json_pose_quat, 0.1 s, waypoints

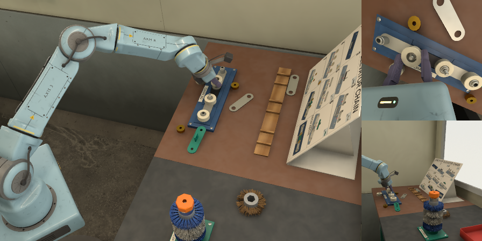R 772 53 55, 48 -13 -87, -24 -97 1, 39. Base. Camera 245 -832 1056, 26 61 -75, 87 -49 -10
{"arm": {"position": [0.772, 0.053, 0.055], "rotation": [0.035, 0.959, -0.118, 0.257], "gripper": 0.039}, "base": [0.000, 0.000, 0.000]}

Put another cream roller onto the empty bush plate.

{"arm": {"position": [0.772, 0.053, 0.047], "rotation": [0.031, 0.960, -0.121, 0.251], "gripper": 0.029}}
